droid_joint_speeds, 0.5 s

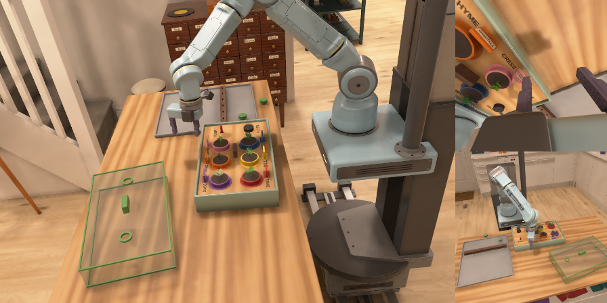R joints 11 40 35 96 -43 59 -51, 586 116 110, 3 2 -100, 94 -34 2, 66. Torso joints 468. Base. Camera 433 1175 760, 5 -82 -57, -99 2 -11

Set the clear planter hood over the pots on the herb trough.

[-0.16, 0.09, -0.19, -0.29, 0.10, 0.05, 0.55, 0.08, 0.000, 0.000, 0.000, 0.000]
